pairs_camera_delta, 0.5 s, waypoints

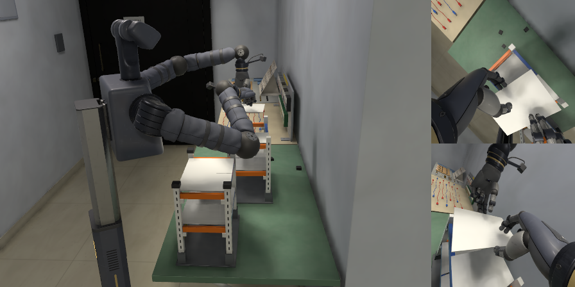R 134 -162 1737, 25 67 70, 60 -68 43, 40, tips 15 19 124, 24 74 125, 6 74 125, -10 40 66, -21 39 60. L 141 -207 1843, -7 91 -41, -18 -42 -89, 40, tips 15 -19 124, 23 -74 125, 7 -74 125, -10 -40 66, -21 -39 60. Base. Camera 903, -4 -93 -36

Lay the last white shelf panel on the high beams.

R: position x=+24 y=+36 z=+51 rotation rx=+0.3 ry=-5.4 rz=-2.1 grip=-15 thumb thumb_x=+4 thumb_y=+8 thumb_z=-1 index index_x=+0 index_y=+0 index_z=+0 ring ring_x=+0 ring_y=+0 ring_z=-1 little little_x=+0 little_y=+0 little_z=+0 | L: position x=+12 y=+37 z=+47 rotation rx=-0.4 ry=-5.4 rz=-2.2 grip=-3 thumb thumb_x=+0 thumb_y=+0 thumb_z=+0 index index_x=+0 index_y=+4 index_z=-1 middle middle_x=-1 middle_y=+3 middle_z=-1 ring ring_x=+0 ring_y=+0 ring_z=+0 little little_x=+0 little_y=+0 little_z=+0
